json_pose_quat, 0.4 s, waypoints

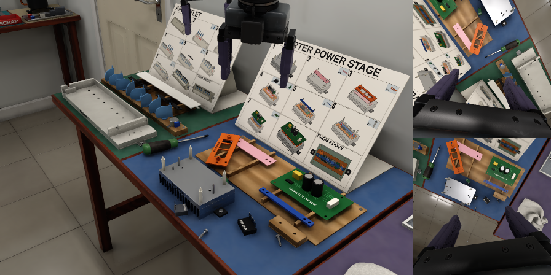R 462 -11 339, 1 14 -99, 97 -25 -2, 94. L 359 337 323, 6 -7 -100, -99 8 -6, 94. Base. Camera 423 -672 601, -6 86 -51, 100 7 -1
{"right": {"position": [0.462, -0.011, 0.339], "rotation": [0.050, -0.789, -0.611, -0.046], "gripper": 0.094}, "left": {"position": [0.359, 0.337, 0.323], "rotation": [0.002, 0.677, -0.734, 0.046], "gripper": 0.094}, "base": [0.000, 0.000, 0.000]}

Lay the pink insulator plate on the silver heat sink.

{"right": {"position": [0.462, -0.011, 0.340], "rotation": [0.050, -0.789, -0.611, -0.047]}, "left": {"position": [0.360, 0.337, 0.323], "rotation": [0.002, 0.677, -0.734, 0.045]}, "base": [0.064, -0.077, 0.256]}
